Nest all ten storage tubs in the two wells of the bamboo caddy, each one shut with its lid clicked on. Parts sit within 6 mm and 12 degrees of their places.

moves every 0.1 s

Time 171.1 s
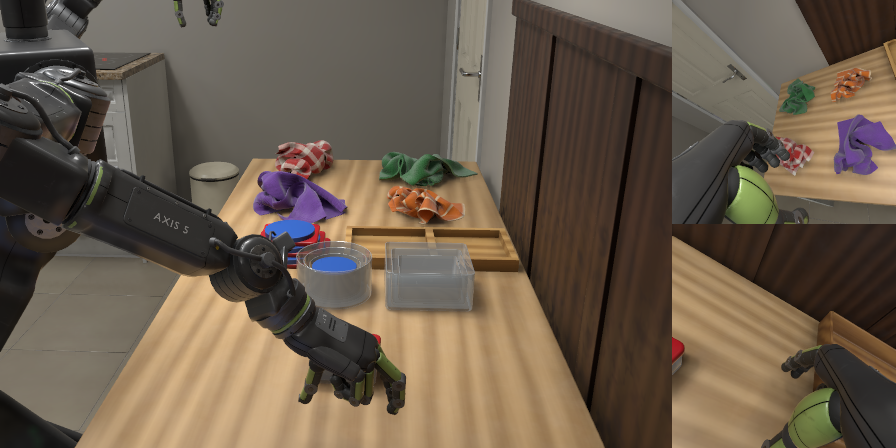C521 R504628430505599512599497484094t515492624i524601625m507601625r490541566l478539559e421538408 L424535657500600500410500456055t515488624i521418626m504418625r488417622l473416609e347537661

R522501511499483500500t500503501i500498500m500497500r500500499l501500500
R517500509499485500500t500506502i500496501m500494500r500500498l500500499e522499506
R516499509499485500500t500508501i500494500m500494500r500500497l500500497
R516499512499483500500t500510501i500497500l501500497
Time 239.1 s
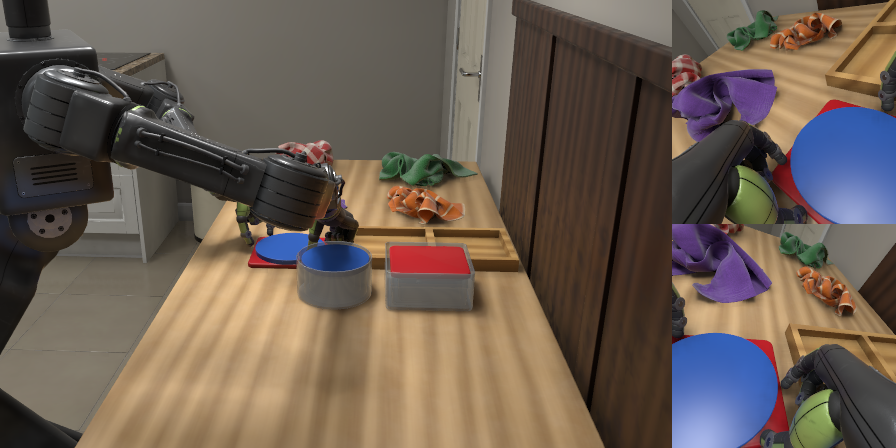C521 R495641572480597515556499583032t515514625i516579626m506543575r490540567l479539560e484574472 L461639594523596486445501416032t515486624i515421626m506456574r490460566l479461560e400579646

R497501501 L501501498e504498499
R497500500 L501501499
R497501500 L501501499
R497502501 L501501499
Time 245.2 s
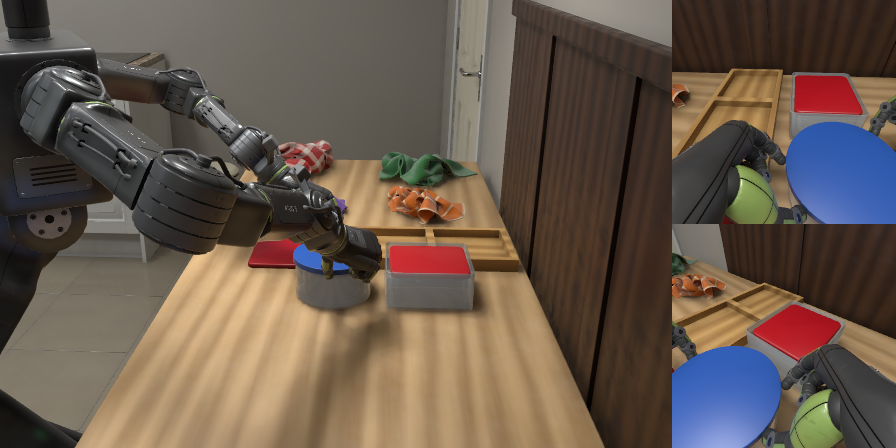C521 R507627521485585551596500529029t514516624i515577625m506543569r490541561l479540555e460561425 L494627559517582445405500469031t514485625i515421625m506456571r491460564l479461558e415571637

R502496493493500497500t501496500i500504500m500500505 L497497507507500502500t501503500i500497500m500500503l500500502e506485499
R499491497491500496500r500500502l500500502 L498491503511500503500i500497500r500500502
R499487500490501496500r499500502l500500502 L499485499513500503500
R499486502490501496500i500501500 L499485498513500503500
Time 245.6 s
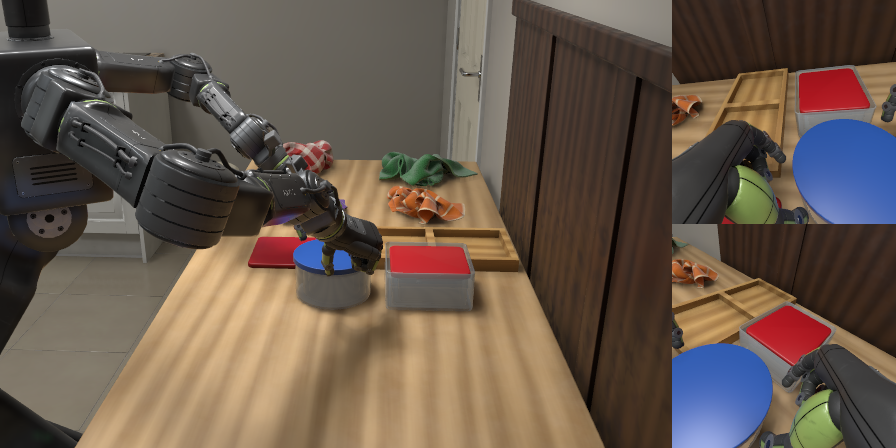C521 R507624519489592539596499529035t515512624i515581625m506543574r490541564l478540558e460559425 L493623560514590460405501470035t515488625i515418625m506456574r491460566l479461559e420563635

R498488504490500496500r500500502 L500486497512500503500
R495492510492500497500l501500501 L502491492509500503500
R494496514495500498500r500499501 L503496487506500502500
R494499515499500499500r500499501 L503499485501500500500
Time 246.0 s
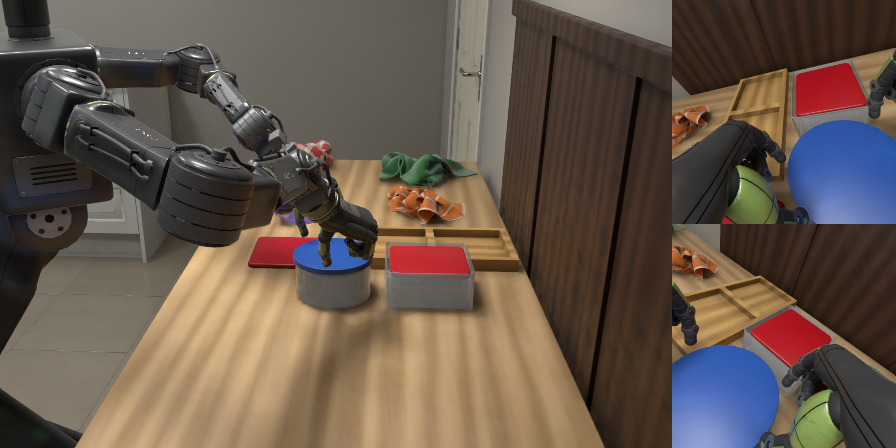C521 R506622523493595529596498529036t515512624i515582625m506543574r490541566l479540559e464561429 L494620556511595471405501470035t515488625i515418625m506456574r491460566l479461559e426558628

R495501513503500501500 L503501488497500499500e505504492
R496504508l500499500e504501504 L501504493e502504496
R497506503 L499506498e501503498
R499506500 L499506500
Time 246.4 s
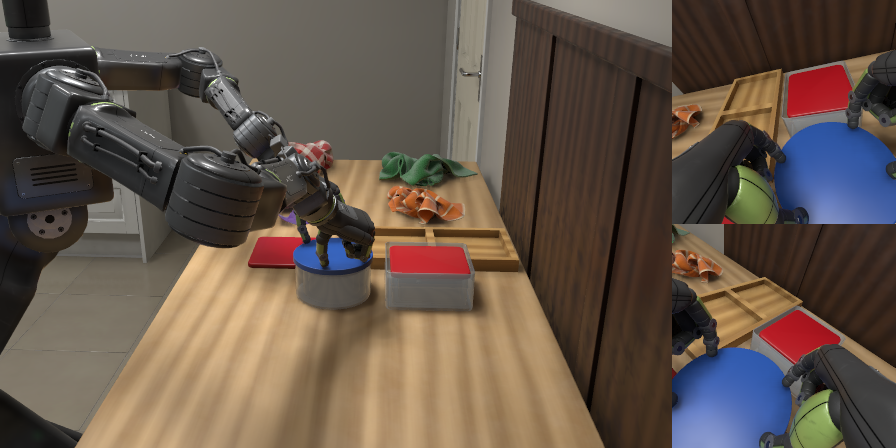C521 R505624526492594532596498529036t515511624i515582625m506543574r490540566l479539559e466562431 L495623553511594468405501470036t515488625i515418625m506456574r491460566l479461559e427559626

R499506500 L499506501
R499508500 L499508501
R498510500 L499510501
R498511500 L499510500500500500500
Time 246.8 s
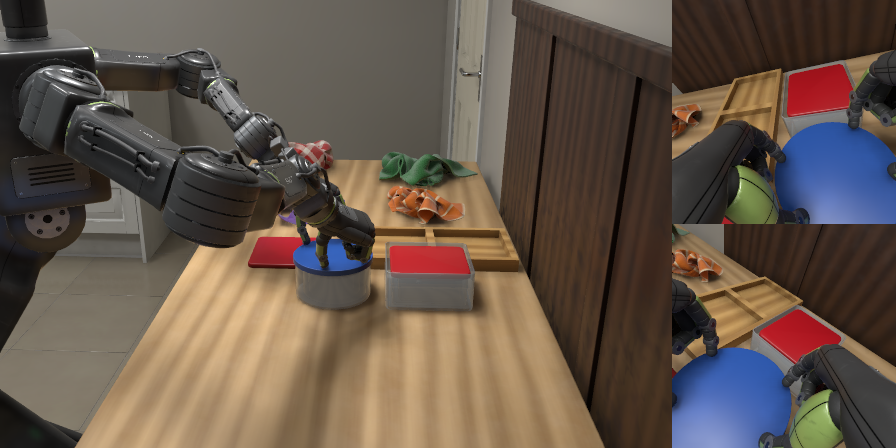C521 R505624526492594532596498529036t516511624i515582625m506543574r490540566l479539559e466562431 L495623553511594468405501470036t516489624i515418625m506456574r491460566l479461559e427560626

R498512500 L498511500
Rt499501501
L499511500t499500500
hold
hold
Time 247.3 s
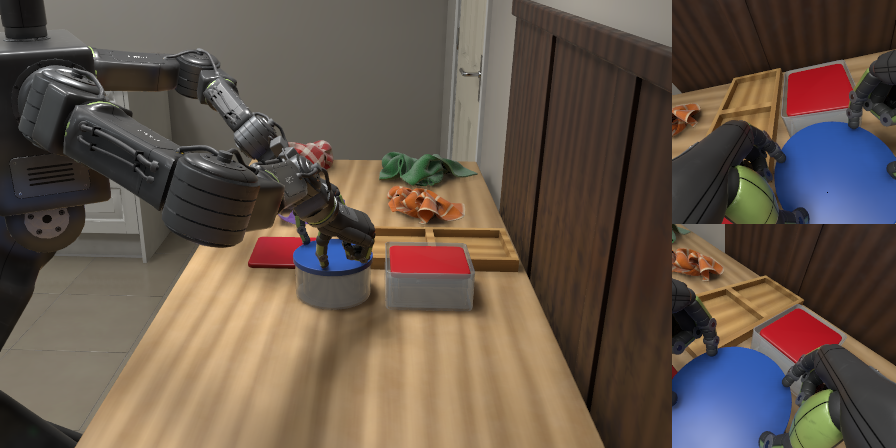C521 R505624526491594532596499530035t516512624i515582625m506543574r490540566l479539559e466562432 L495623553511594467405501470036t516488624i515418625m506456574r491460566l479461559e427560626

R499505501 L499504500t498500501
R499499501t498498500i500502500 L499498500t498502501i500498500
R500495501t498497500 L500494500t498503501i500498500
R499493499500500498500t498499500i500500501 L498492501t499501500i500501500
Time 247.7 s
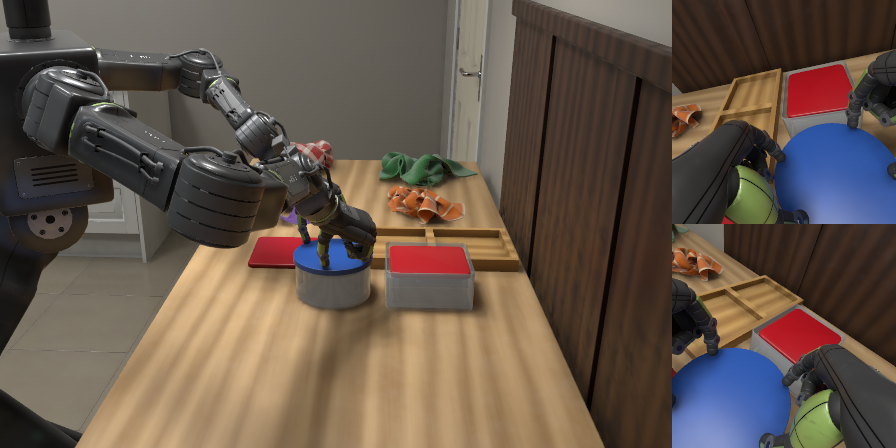C521 R506624526490594532596500529037t515511624i515583625m506543574r490540566l479539559e466562431 L496623553511594468405501470038t514490625i515417625m506456574r491460566l479461559e427560626

R499492494496500497500t500501500i500499500 L495491507504500500500i500501500
R501493488493501496500 L494493512508500502500t501498500
R503498487495500497500t501501500 L494498514t501499500
R503503488498500499500t501500500 L495503512t501497500i500503500e497496505
